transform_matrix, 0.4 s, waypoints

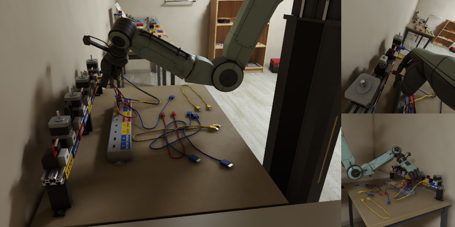R 570 -296 98, 33 -11 -94, -27 -96 1, 0, tips 21 44 128, 25 69 131, 8 54 76, -13 51 67. Base. Camera 678 674 434, -32 -84 -43, -93 36 -1
matrix: 0.905 -0.271 0.329 0.570 -0.249 -0.963 -0.106 -0.296 0.346 0.014 -0.938 0.098; gripper: 0.000; thumb: 0.021 0.044 0.128; index: 0.025 0.069 0.131; middle: 0.008 0.054 0.076; ring: -0.013 0.051 0.067
base: 0.000 0.000 0.000

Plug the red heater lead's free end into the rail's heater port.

matrix: 0.905 -0.271 0.329 0.575 -0.249 -0.963 -0.106 -0.297 0.345 0.014 -0.938 0.098; thumb: 0.027 0.065 0.116; index: 0.028 0.049 0.118; ring: -0.014 0.052 0.067
